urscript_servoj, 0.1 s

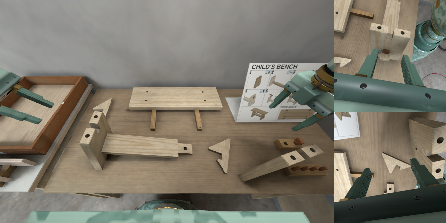R joints 109 81 -90 125 -123 118 -102, 379 -362 1025, 1 2 -100, -96 -28 -2, 78. L joints 92 93 -75 115 -81 100 -100, 362 345 1063, 0 -62 -78, -100 2 -1, 46. Torso joints 300. Base. Head 0 52. Camera 156 0 1328, 62 0 -79, 0 -100 0
servoj([1.9051, 1.4065, -1.5759, 2.1766, -2.1419, 2.0670, -1.7740]) # right
rq_move(75) # right
servoj([1.6113, 1.6226, -1.3085, 2.0017, -1.4159, 1.7397, -1.7375]) # left
rq_move(149) # left
set_torso([0.300])
set_base([0.000, 0.000, 0.0000])
set_head([0.0023, 0.9080])

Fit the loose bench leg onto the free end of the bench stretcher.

servoj([1.9025, 1.4250, -1.5852, 2.1621, -2.1667, 2.0757, -1.8222]) # right
servoj([1.6114, 1.6224, -1.3084, 2.0016, -1.4169, 1.7404, -1.7375]) # left
set_base([0.000, 0.000, -0.0003])
